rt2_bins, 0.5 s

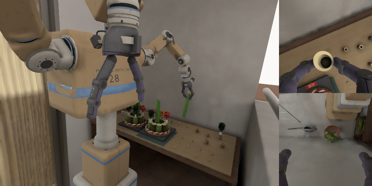R 324 -249 465, 0 0 -100, 0 100 0, 126, tips 0 -74 146, 0 74 147. L 177 701 270, 13 32 -94, 94 -35 1, 21, tips 0 20 145, 0 -18 146. Base. Camera 533 -480 560, -56 80 -23, 81 59 5

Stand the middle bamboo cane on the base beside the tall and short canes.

0 128 128 128 128 128 128 0 128 128 128 128 128 128 121 119 140 113 133 201 242 128 128 128 128 128 128 128 128 128
